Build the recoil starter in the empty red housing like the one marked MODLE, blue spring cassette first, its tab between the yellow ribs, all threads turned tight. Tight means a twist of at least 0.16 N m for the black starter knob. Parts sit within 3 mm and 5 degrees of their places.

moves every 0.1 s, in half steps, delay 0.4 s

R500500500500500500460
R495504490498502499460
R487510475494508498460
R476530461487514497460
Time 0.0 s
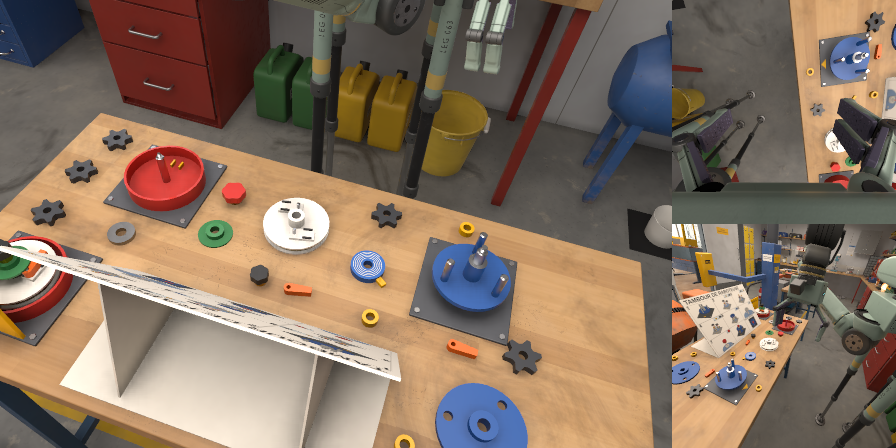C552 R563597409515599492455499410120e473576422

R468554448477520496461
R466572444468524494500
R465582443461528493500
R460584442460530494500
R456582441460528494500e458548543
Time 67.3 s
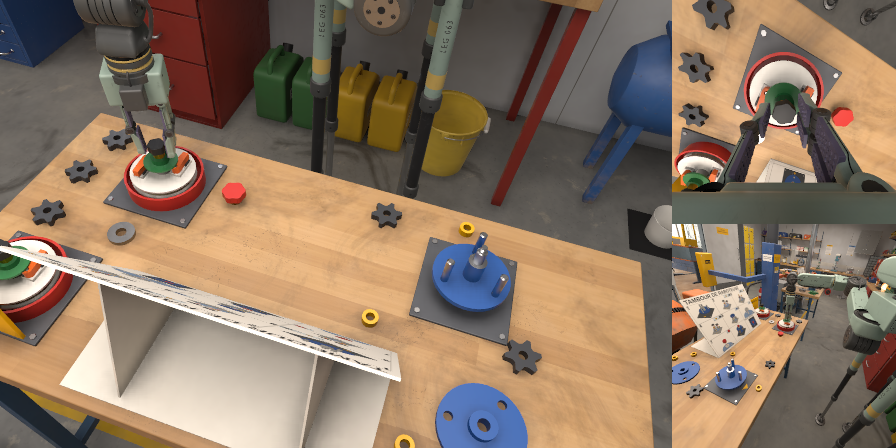C552 R434644402500600501599500515035e449581491

R501500498500382500500
R500500500500380500500
R500500500500382500500
R500502500500382500500
R500500500500380500500
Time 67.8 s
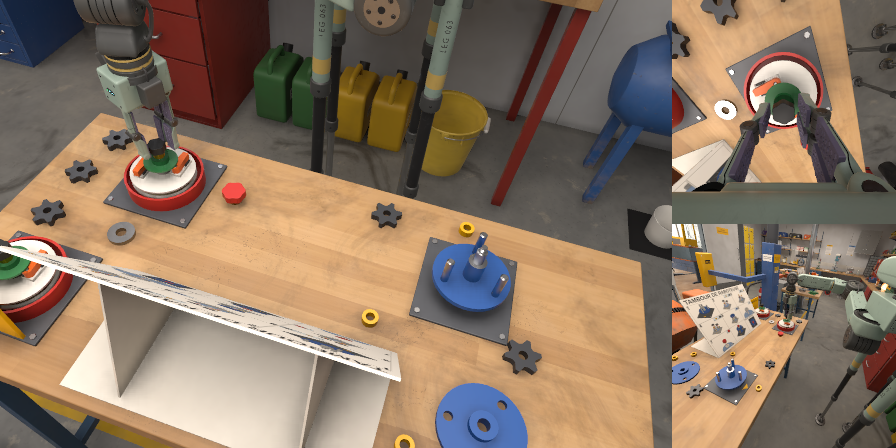C552 R434644402500600501566499575035e446587491

R500500500500380500500e493530499
R500500500500378500500
R500500500500380500500
R500500500500382500500e502494504
R500500500499380502500
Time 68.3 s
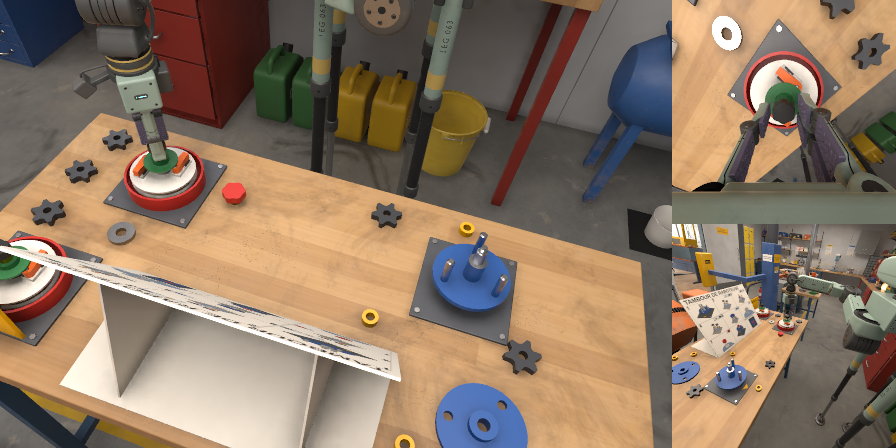C552 R434644402500600501451499587035e444594491

R500500500500380500500
R500502500500378500500e498508499
R500500500500378500500e503486503
R502498501500382500500
R500498500500380500500
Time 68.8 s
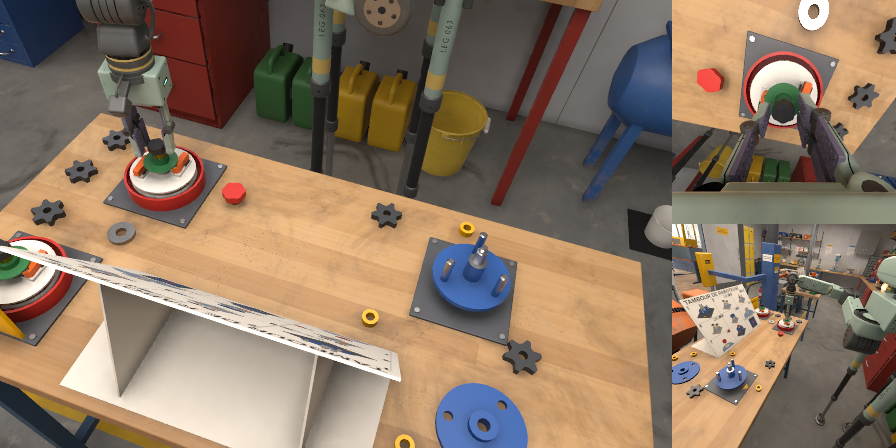C552 R434644402499600500400499505035e443598491

R498502499500382500500e500500500
R500500500500380500500e503488503
R502500501500380500500
R500500500500380500500
R498500499500380500500e502492501
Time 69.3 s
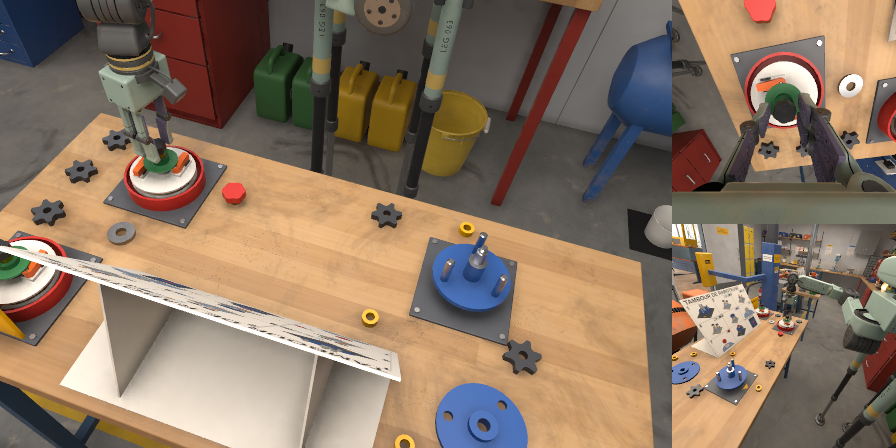C552 R434644402500600500463500407035e443599491

R500500500500380500500e503486503
R500500500500388500465
R500502500500430500500
hold
R500498500500496500500
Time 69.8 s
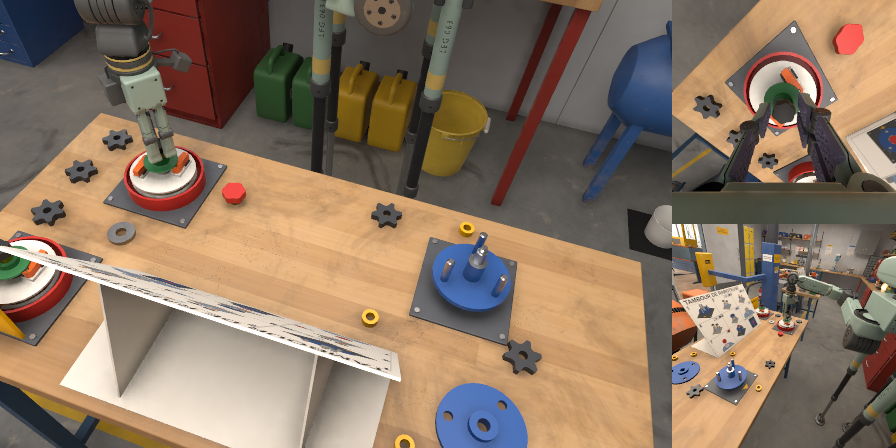C552 R434644402501600500567500426035e443598490

hold
hold
R500498500500508500500
R500498500500550500500
R500498500500596500500
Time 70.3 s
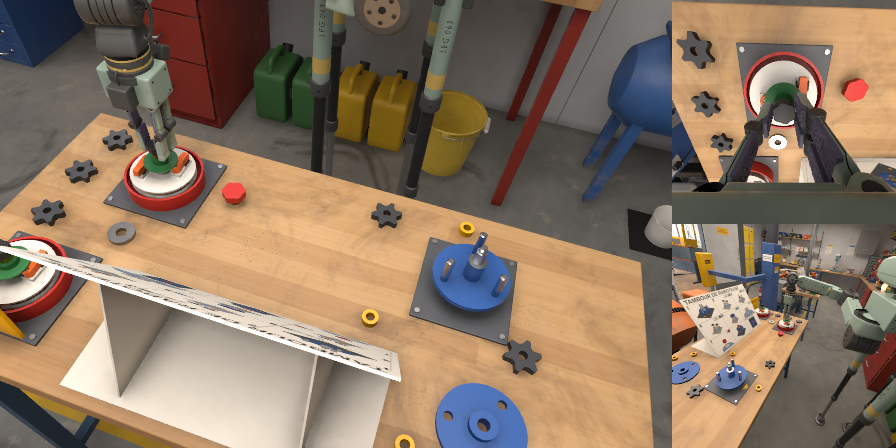C552 R434644402501600500596500471027e443599490

R500498500500614500500
R500498500500620500500
R500498500500618500500
R500498500500618500500e510464504
R500498500500618500500
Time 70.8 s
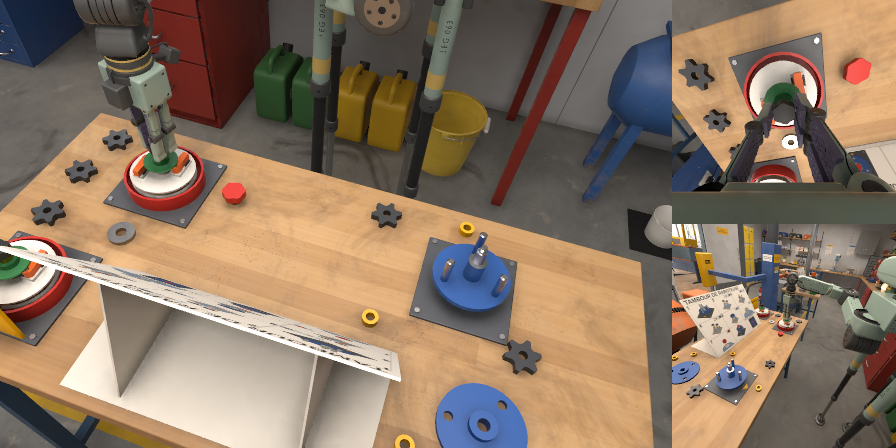C552 R434644402501600500579500439026e443597490

R500498500500620500500
R500498500500622500500
R500498500500620500500e507478498
R500498500500620500500e500500500
R500498500500620500500
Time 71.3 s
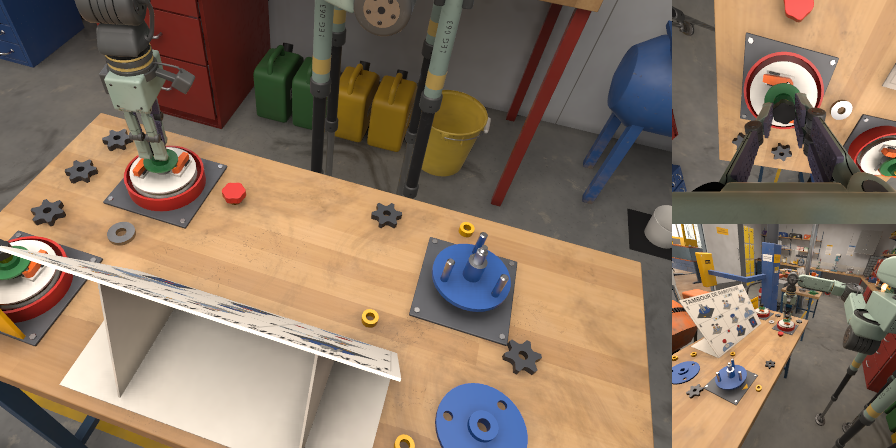C552 R434644402500600499480499402026e445590492

R499500502500620500500e500500497
R499500502500620500500e498502499
R499500502501620498500
R499500502500618500500e498504499
R499500502500622500500
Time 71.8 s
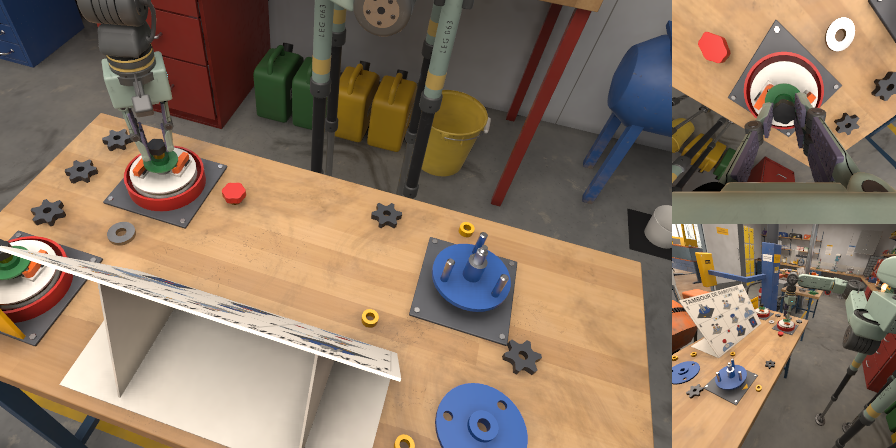C552 R434644402499600500403499476026e447585492

R499500502500618497500e498506499
R499500502498618499500e499504502
R502500501500618500500e500498500
R502500501500620500500e499504502
R502500501500622500500
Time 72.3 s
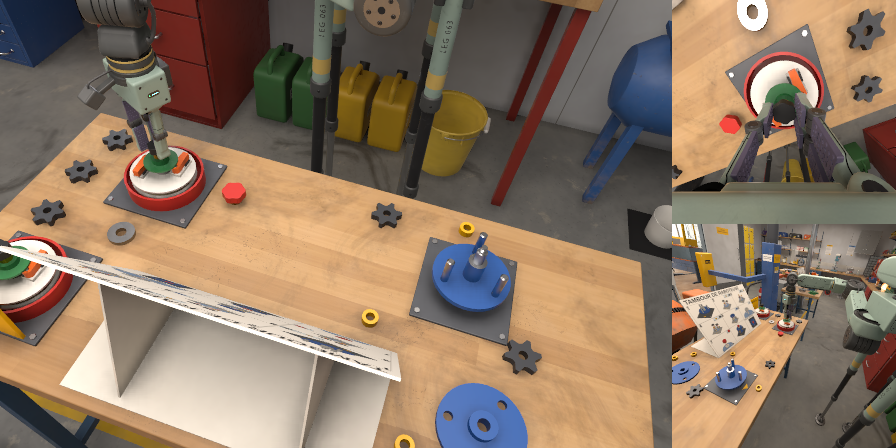C552 R434644402499600500437499577026e447585491

R502500501500620500500e500500500
R502500501500620500500e499504502
R500500500500618500500
R500500500500610500500
R500500500500570500500
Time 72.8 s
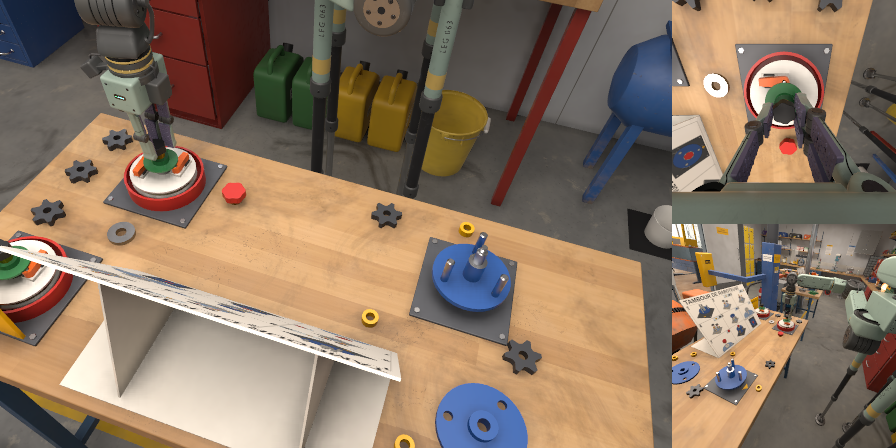C552 R434644402500600501531499595026e447585491

hold
hold
hold
R500500500500500500510
R500500500500500500509
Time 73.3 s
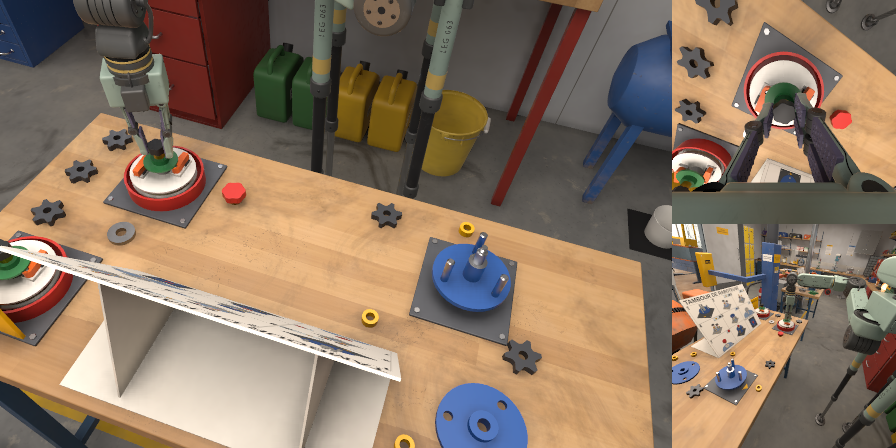C552 R434644402500600501599500517026e448582491

hold
hold
R500498500500474500500
R500498500500426500500
R500500500500392500500e487534502
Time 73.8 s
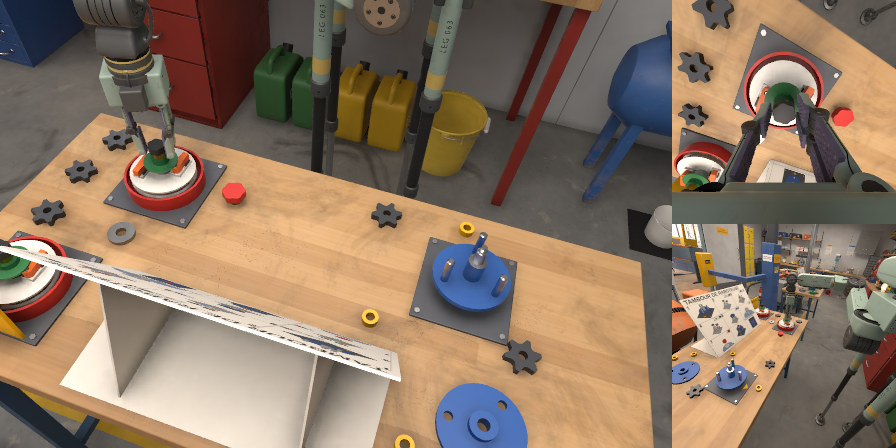C552 R434644402500600501599500515035e448581491

R500500500500382500500
R500500500500380500500
R500500500500382500500
R500502500500380500500
R500500500500382500500
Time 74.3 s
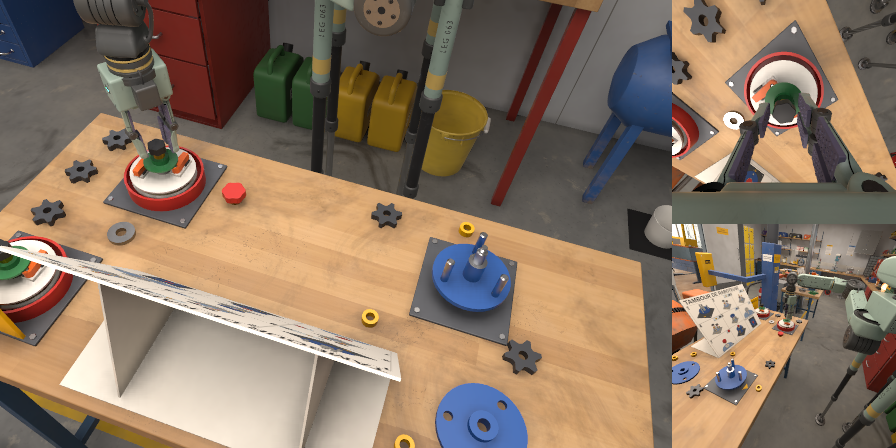C552 R434644402500600501574499568036e447585491

R501500498500378500500
R500500500500382500500
R500500500500382500500
R500500500500380500500
R500500500500380500500e499506502
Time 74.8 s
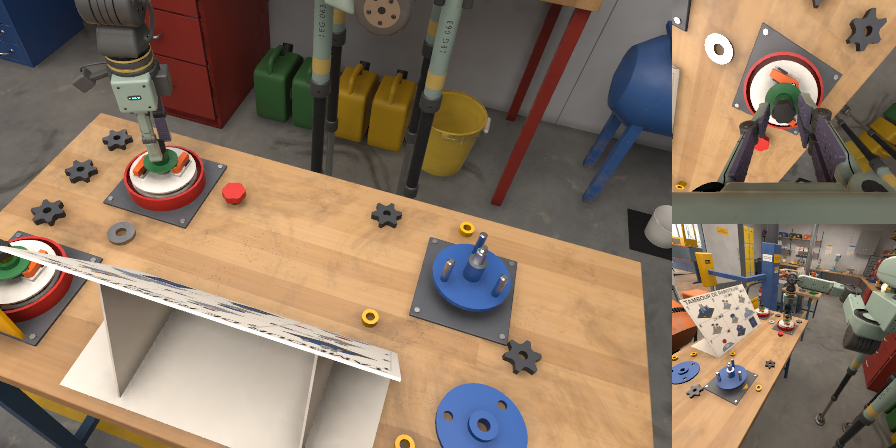C552 R434644402500600501471499596036e444593491

R502502501500378500500e500500503
R502500501500380500500
R500500500500380500500
R498500499500382500500e502494501
R500500500500380500500e503486503
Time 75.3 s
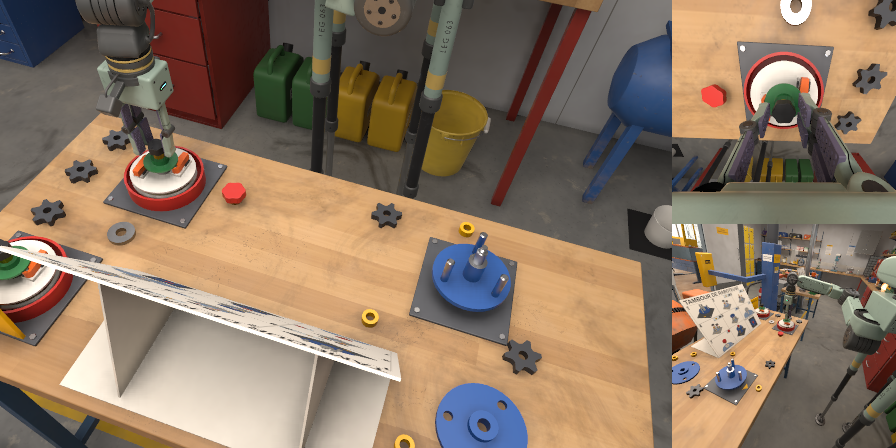C552 R434644402499600500401499516036e443598490

R499500502500382500500
R500500500500378500500
R500500500500380500500e502494501
R500500500500378500500e503486503
R500500500500380500500
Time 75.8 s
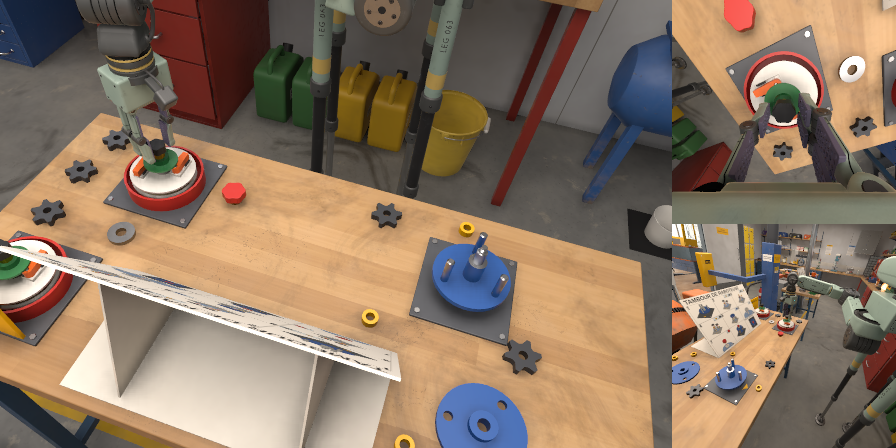C552 R434644402500600500434500425036e443598491

R500500500500382500500e498506499
R500500500500382500500e503488503
R500500500500378500500
R500500500500406500464
R500500500500456500500
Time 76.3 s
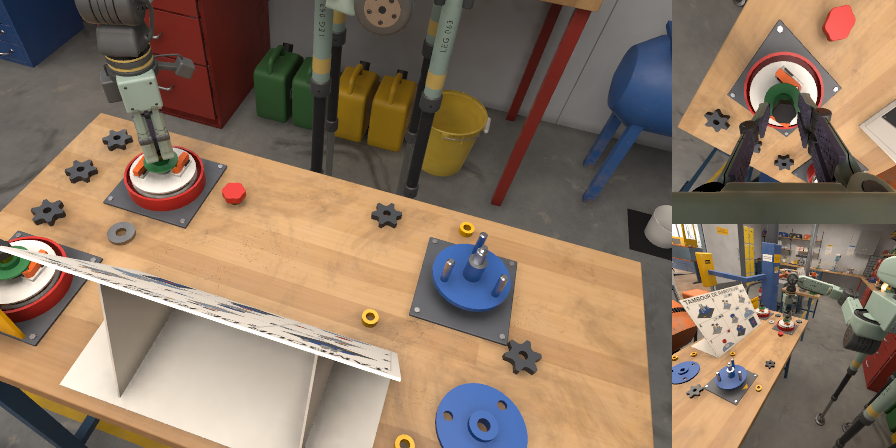C552 R434644402500600500540500408036e443599490

hold
hold
hold
hold
hold
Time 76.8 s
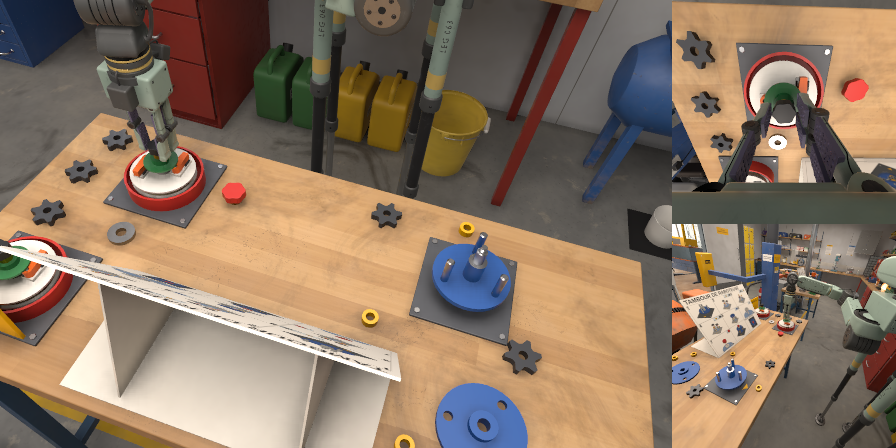C552 R434644402500600500596500472029e443599490

hold
R500500500500528500500
R500500500500574500500
R500500500500606500500
R500500500500618500500
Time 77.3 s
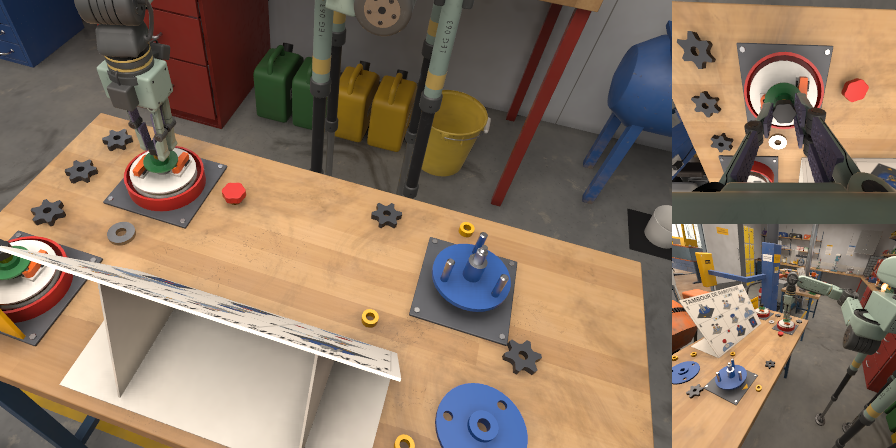C552 R434644402500600500596500471027e443599490

R500500500500618500500
R500500500500620500500
R498500499500618500500e509470505
R498500499500620500500
R498500499500620500500
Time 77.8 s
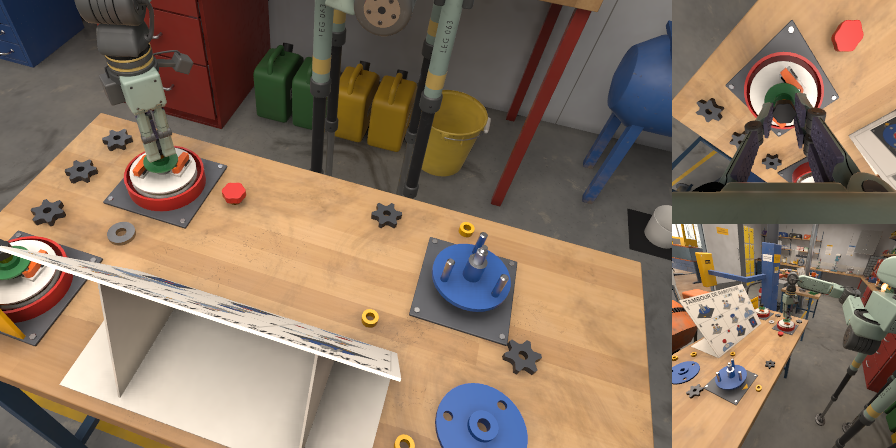C552 R434644402500600500544500410026e444596491

R498500499500620500500
R499500502500620500500e507480501
R499500502500618500500e502496501
R499500502500620500500e501496498
R499502502500620500500e498504499
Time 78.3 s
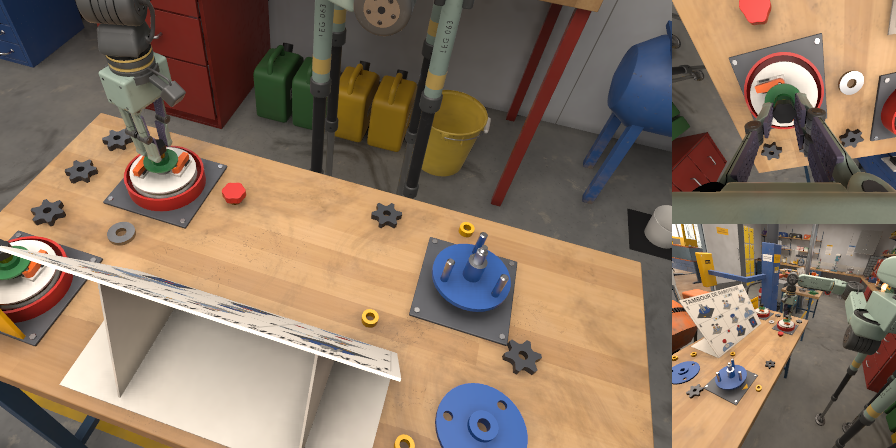C552 R434644402500600500439500421026e446588492

R499502502500620500500
R499502502500620500500e498504499
R499502502500618500500e497508500
R499502502500620500500
R500502503500622500500e499504502
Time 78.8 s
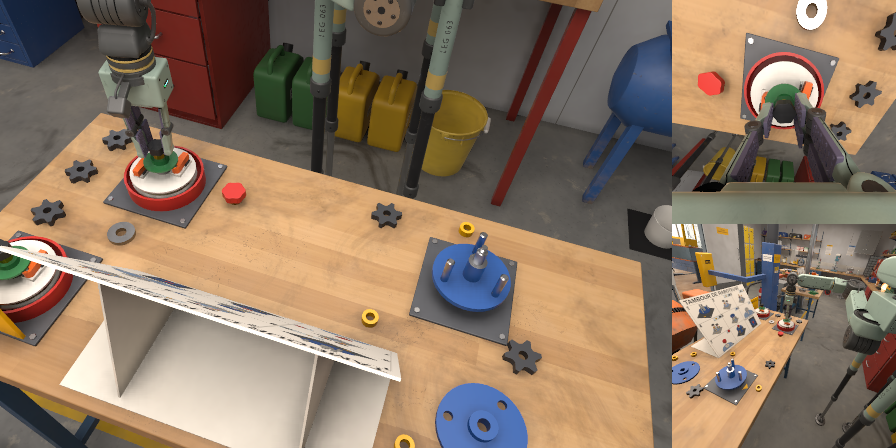C552 R434644402499600500402499521026e447585491

R500502503500620500500
R500502503500620497500e499504502
R502502501498618499500e497508500
R502502501500620500500e499504502
R502502501500620500500e496512502
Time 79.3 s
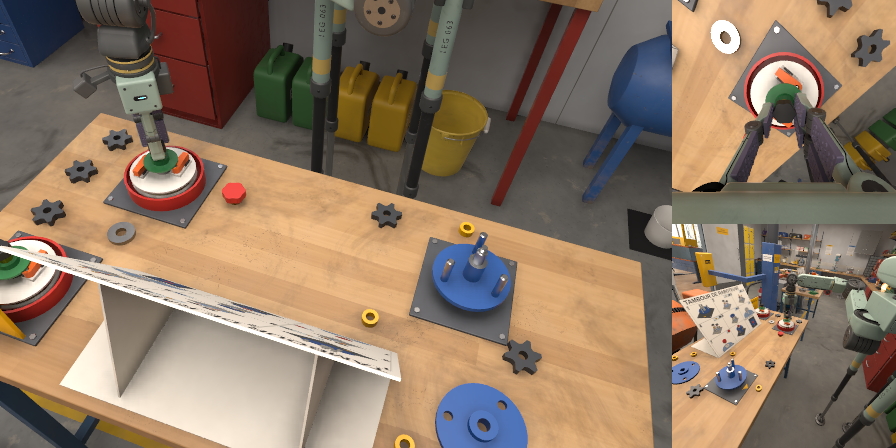C552 R434644402499600501477499597026e447585491

R502502501500620500500
R502502501500620500500
R500502500500592500500
R500502500500544500500
hold
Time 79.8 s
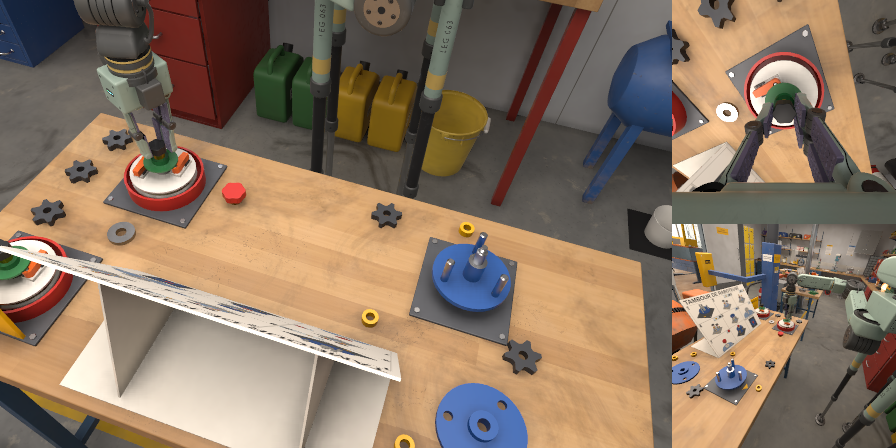C552 R434644402500600501578500563026e447586491

hold
R500502500500500500510
R500502500500500500508
hold
hold
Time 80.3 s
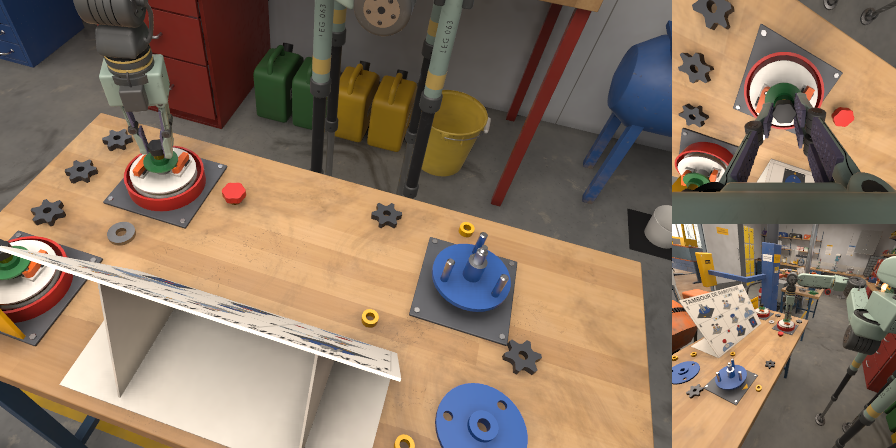C552 R434644402500600501599500515026e448582491

R501498498500490500500
R501498498500450500500
R500500500500408500500
R500500500500386500500e487536502
R500500500500384500500
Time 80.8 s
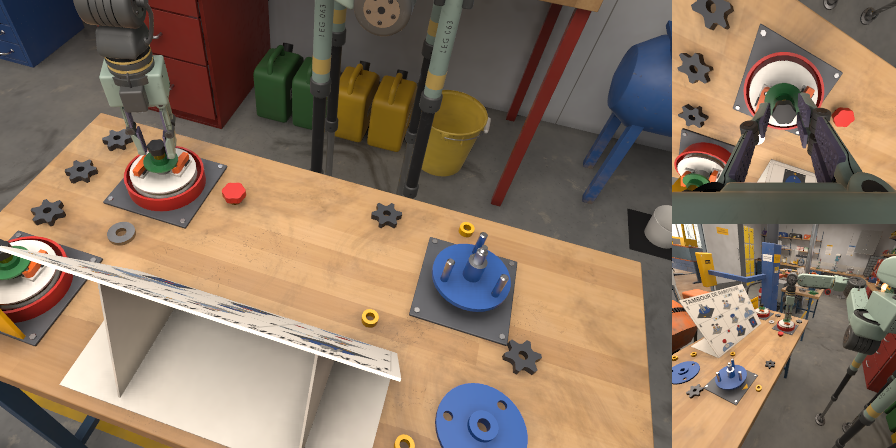C552 R434644402500600501599500516035e448582491

R500500500500382500500
R500500500500382500500
R500500500500384500500
R500500500500380500500
R500500500500382500500
